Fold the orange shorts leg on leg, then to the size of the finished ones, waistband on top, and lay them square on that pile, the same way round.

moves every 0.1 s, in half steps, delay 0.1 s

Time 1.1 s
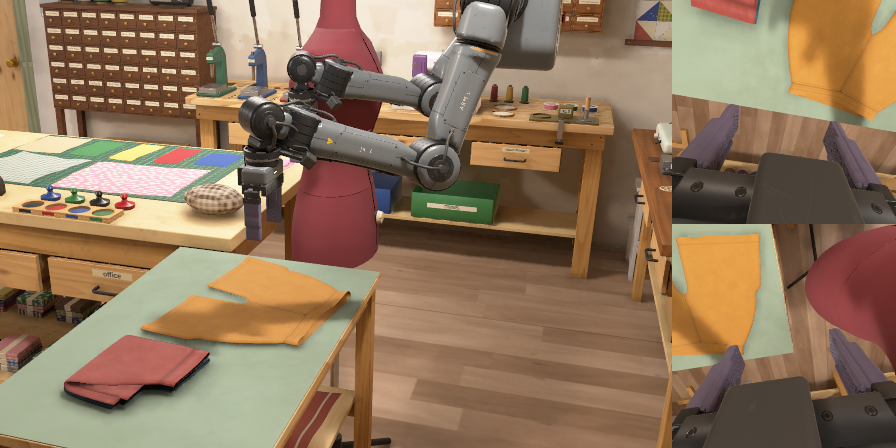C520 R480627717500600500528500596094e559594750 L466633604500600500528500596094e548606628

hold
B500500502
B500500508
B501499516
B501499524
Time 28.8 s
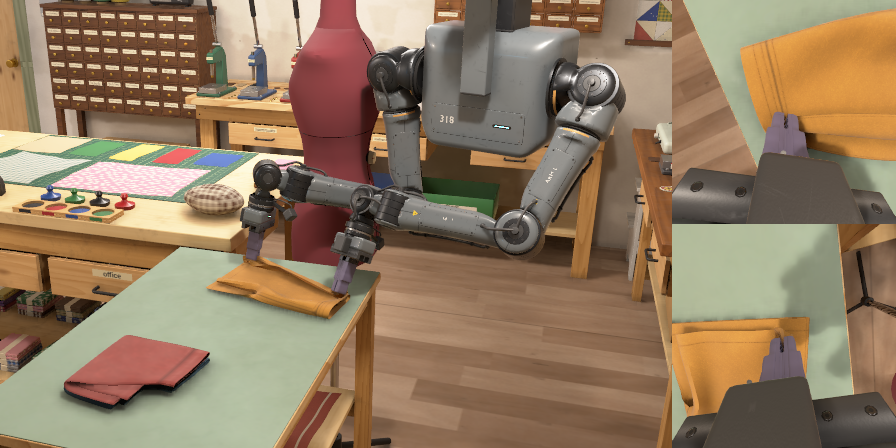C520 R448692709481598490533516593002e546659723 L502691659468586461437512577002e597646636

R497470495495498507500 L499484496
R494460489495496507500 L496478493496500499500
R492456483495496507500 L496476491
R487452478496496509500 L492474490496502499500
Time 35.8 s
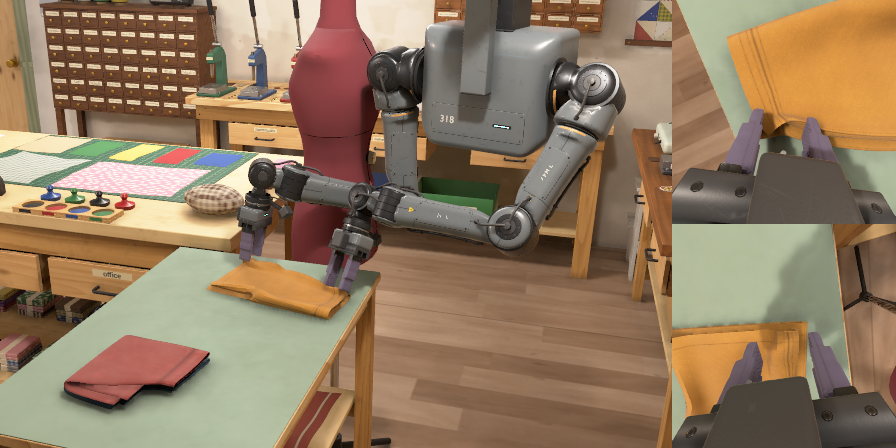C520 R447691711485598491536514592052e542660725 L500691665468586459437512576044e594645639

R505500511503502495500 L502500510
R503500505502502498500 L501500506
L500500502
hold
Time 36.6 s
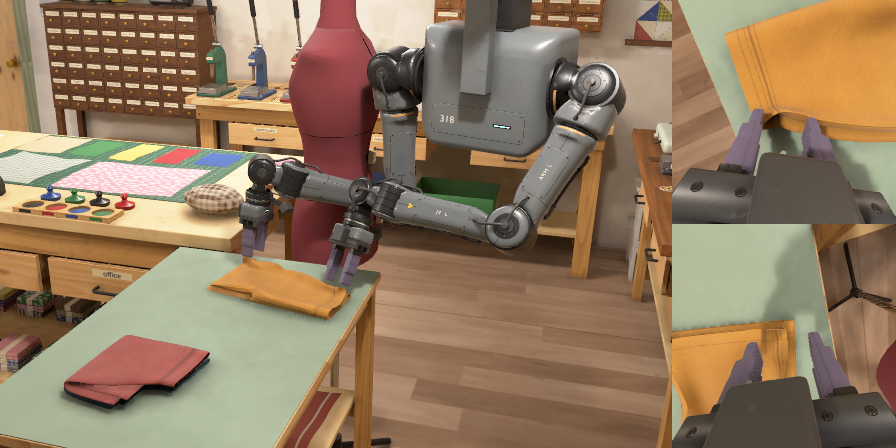C520 R447686713487599493538511592052e540660726 L501684667468586460437512577044e593645640

R499464496 L512458481e515510505
R500472492 L522468469504500499500
R500480492 L530476459506500499500
R502486489 L536484449505500497500
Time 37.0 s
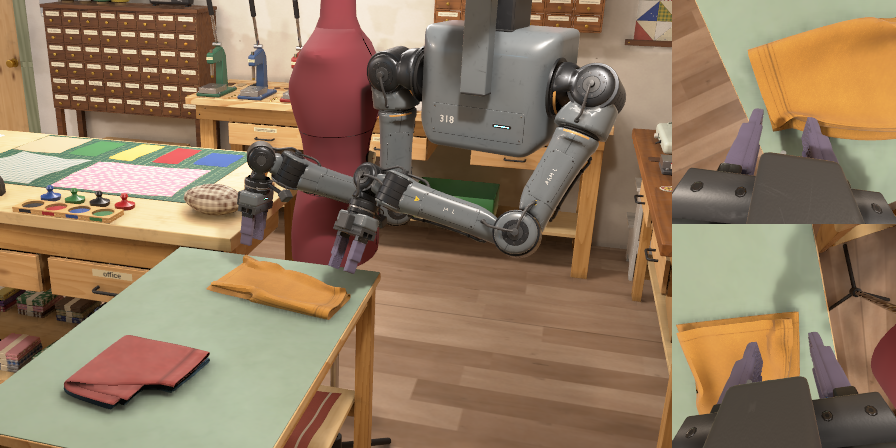C520 R447680712487599493538511592052e537660727 L505678661468587463437510577044e600649639

R501492487 L541490444505500497500
R499496486500500502500 L546496437506498499500
R501500485 L549500432508498498500
R501500485 L552502429507500496500
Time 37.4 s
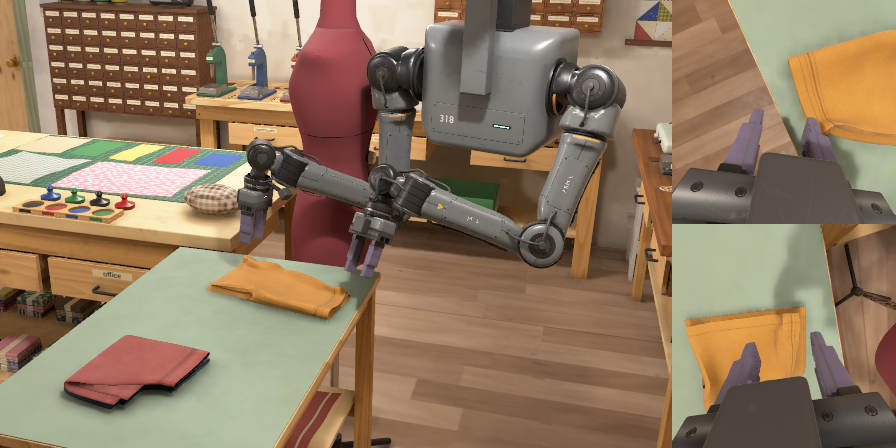C520 R448679708487599493538511592056e537660727 L515676647470590467437507577044e613654639

R499500486498500502500 L552502429507500496500
R499500486 L548500430508500498500
R501500485 L549502432508498498500
R501500485500500502500 L546502437507498496500
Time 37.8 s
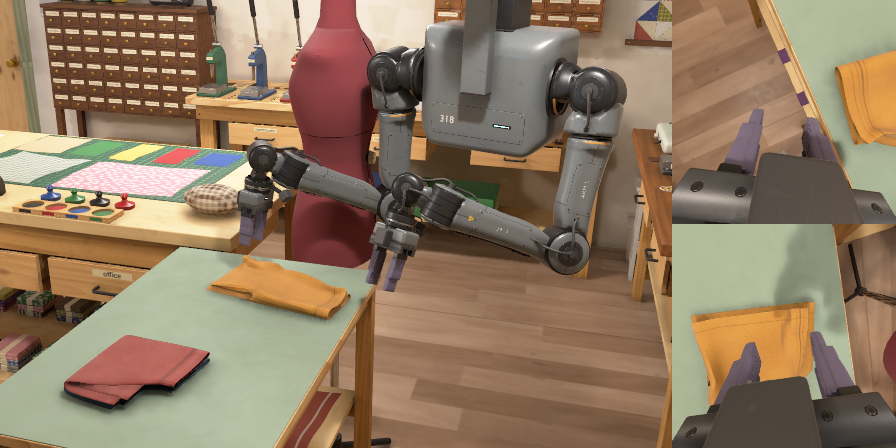C520 R447679705486599493538512592056e537660727 L527677631472592474437503577044e625658646

R499500488 L539500444505500497500
R500500492 L534500452504500499500
R500498492 L528500459504498499500
R499500494 L520500471
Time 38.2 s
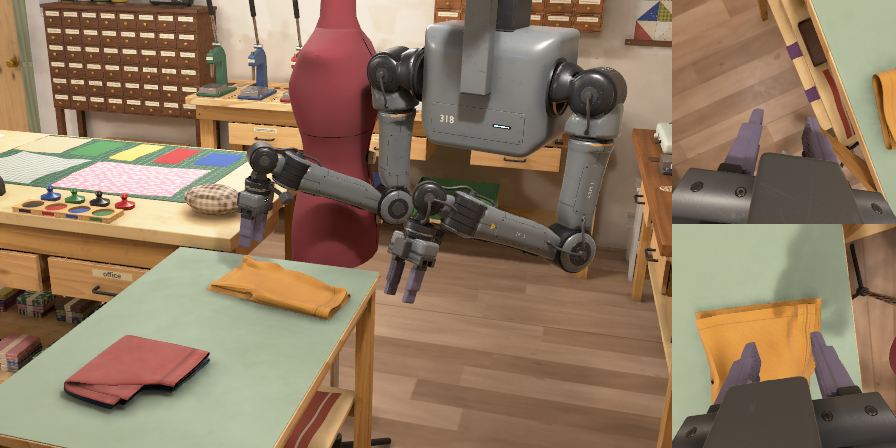C520 R448679703485599493538512592056e537660728 L535677619473594478436500577044e629660654

R497500497 L513500483502500500500
R500500498 L507500492
hold
hold
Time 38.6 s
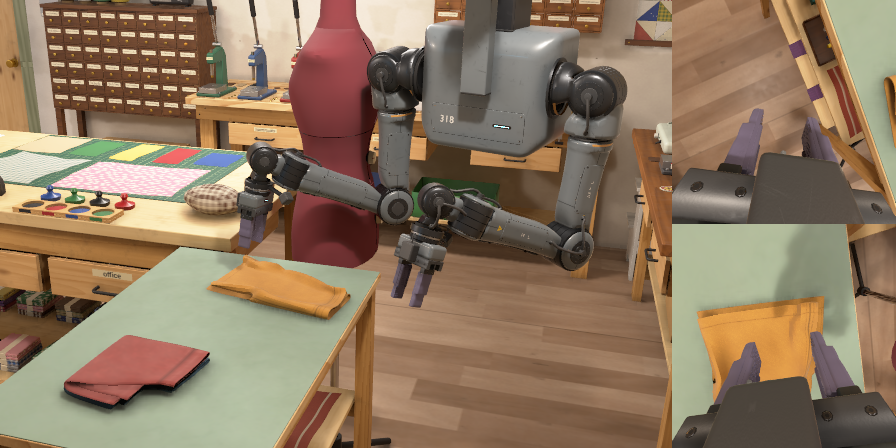C520 R447679702485599493538512592056e536660728 L537677617473594479437499577044e629660656

B500501504
B499504517
B498509535
B497513550
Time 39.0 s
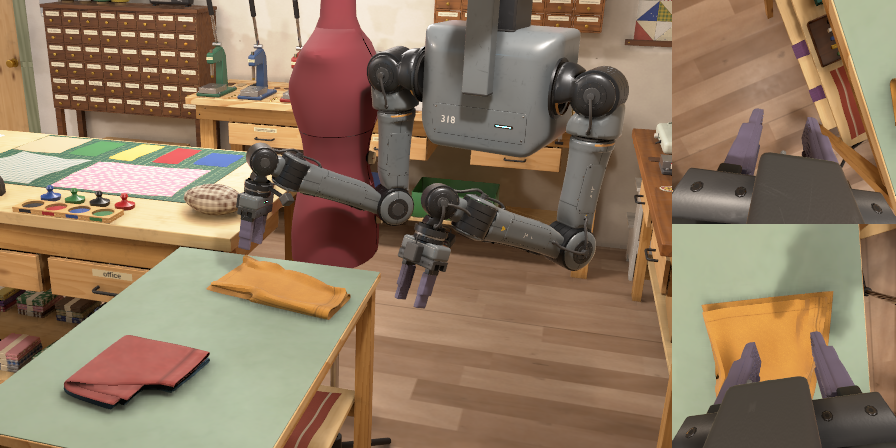C520 R449679694485599492533512594056e537660724 L543677614474594477432500574044e633660657

B497515559
B496515560
B496514555
B497511544
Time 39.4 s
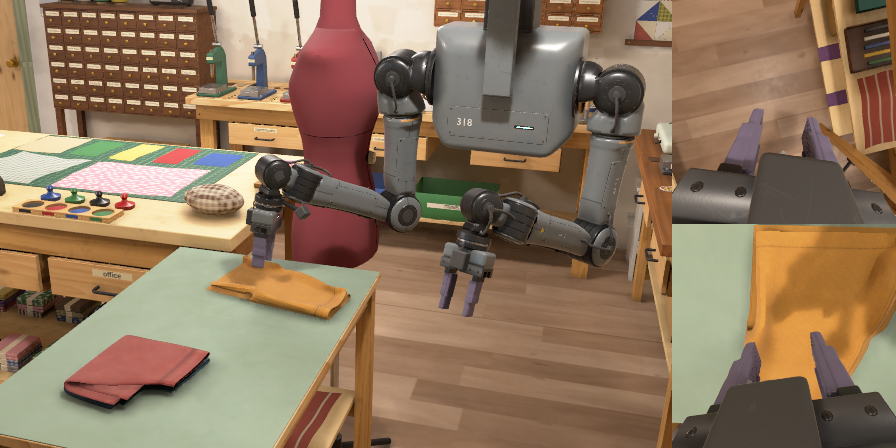C520 R460679666487599490515512598056e540660712 L566677604479594473420500560044e647660664

B499507528
B500502511
hold
hold
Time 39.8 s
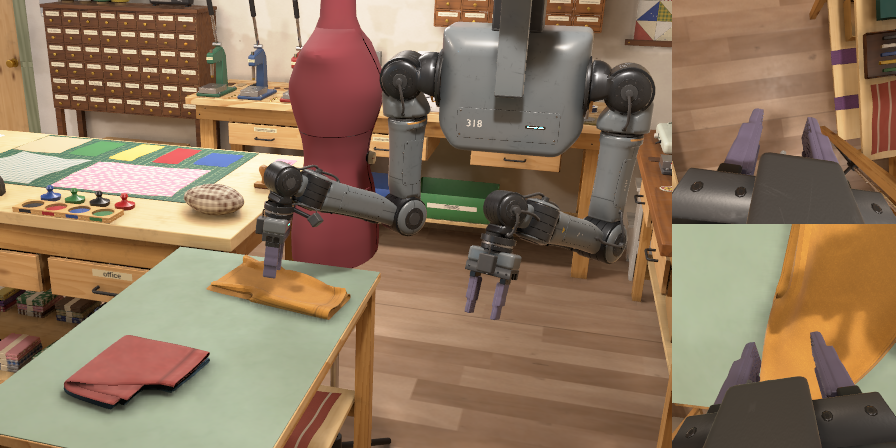C520 R463679659487599489510512599056e541660709 L573677603480594472417499556044e651660666

hold
hold
hold
hold
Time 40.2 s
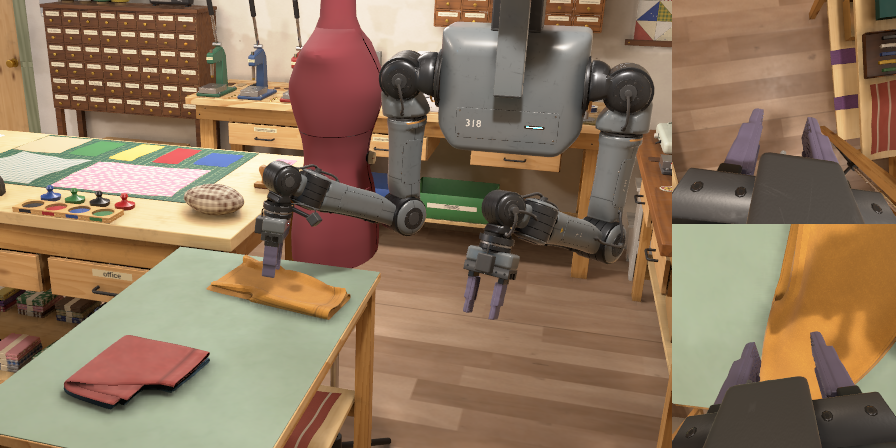C520 R463679659487599489510512599056e542660709 L573677603480594472417500556044e651660666

R500496500 L500496500
R500488500e500488500 L500488500e500488500
R500476500e500474500 L500476500e502474500
R500466500e500464500 L500466500e502464500
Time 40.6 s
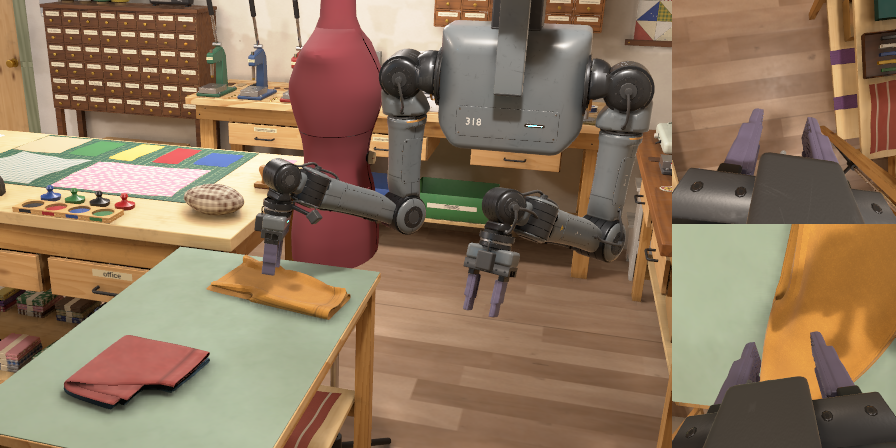C520 R463676659487599489510512599056e541657709 L573674603480594472417500556044e650657666

R500458500e498460500 L500458500e498460500
R500448500e496458499 L500448500e492458502
R500452500e498460498 L500452500e496458501
R500460500e500460500 L500460500e500460500
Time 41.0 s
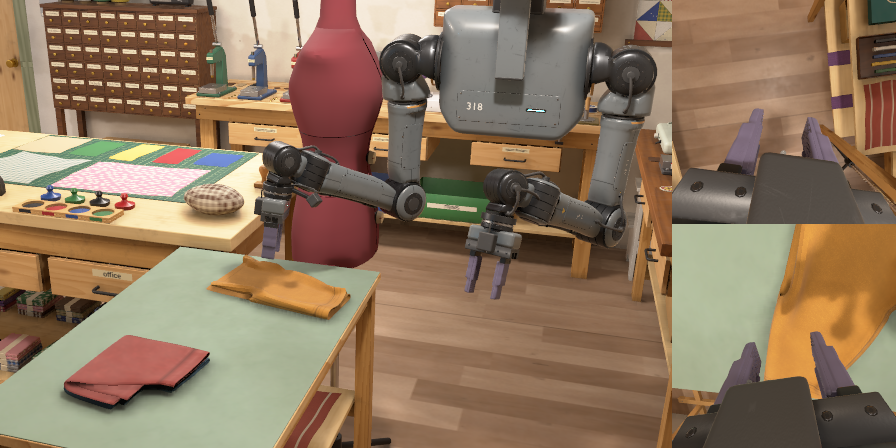C520 R463665659487599489510512599056e541648709 L573663603480594472417500556044e650648666

R500462500e500460500 L500462500e502460500
R500460500e500460500 L500460500e500460500
R500460500e500460500 L500460500e500460500
R500460500e500460500 L500458500e500460500
